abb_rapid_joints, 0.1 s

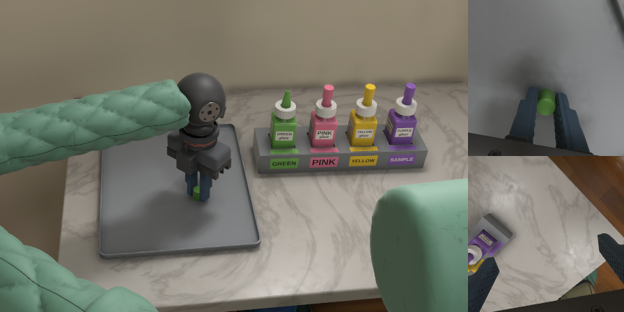R joints 118 46 -96 98 -69 101 -107, 760 -235 282, 0 0 -100, -34 -94 0, 110. L joints 100 69 -97 128 93 -89 28, 595 332 20, 0 0 -100, -51 -86 0, 19. Torso joints 505. Camera -261 214 829, 77 5 -64, 10 -99 4
T_ROB_R: MoveAbsJ [118.0,45.9,-96.5,98.0,-69.2,100.6,-106.9], vmax, fine, tool0;
T_ROB_R: g_MoveTo 110.0;
T_ROB_L: MoveAbsJ [99.6,69.3,-97.2,127.9,93.5,-89.4,27.8], vmax, fine, tool0;
T_ROB_L: g_MoveTo 18.7;
Set_torso [504.6];

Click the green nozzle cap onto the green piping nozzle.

T_ROB_L: MoveAbsJ [99.7,69.3,-97.0,127.9,93.7,-89.6,27.9], vmax, fine, tool0;
T_ROB_L: g_MoveTo 0.0;
